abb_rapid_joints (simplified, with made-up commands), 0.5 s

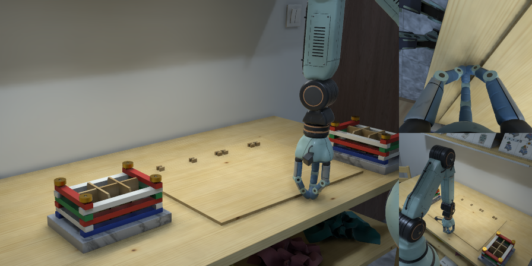R joints -8 36 139 -7 0 18, 294 44 16, -1 1 -100, 100 -6 -1, 0, tips 0 -6 148, 6 4 147, -6 4 147. Torso joints 308. Base. Camera -397 1043 514, 71 -64 -28, -67 -75 1
MoveAbsJ [-7.5,36.0,138.9,-6.6,0.2,17.8], v10, fine, tool0;
g_MoveTo 0.0;
Set_thumb [0.0,-5.8,147.5];
Set_index [6.4,4.1,147.4];
Set_middle [-6.3,4.3,147.2];
Set_torso [308.1];
Set_base [0.0,0.0,0.0];

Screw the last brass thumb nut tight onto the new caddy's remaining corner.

MoveAbsJ [-7.6,36.0,138.2,-11.7,1.4,23.0], v50, fine, tool0;
Set_thumb [0.0,1.4,143.8];
Set_index [-1.7,-0.8,142.7];
Set_middle [1.6,-0.9,142.7];
